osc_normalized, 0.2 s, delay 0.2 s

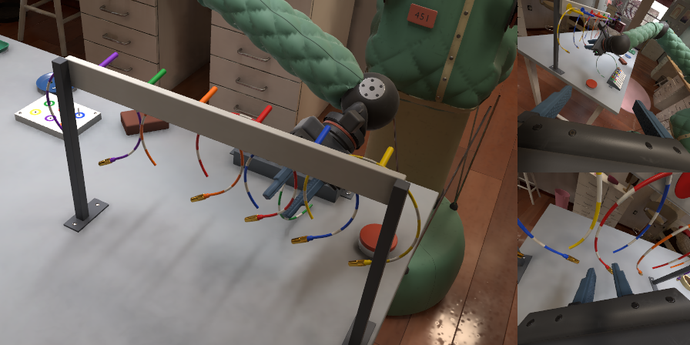R 907 -92 927, 81 -32 -48, 2 -81 58, 30. L 699 307 1021, 17 -91 -36, -95 -25 18, 110. Camera 1531 101 1494, -73 -27 -62, -40 91 8

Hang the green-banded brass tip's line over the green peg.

[-0.195, 0.005, 0.078, 0.087, 0.058, 0.198, 0.46, 0.000, 0.001, 0.000, 0.000, 0.000, 0.000, -1.00]
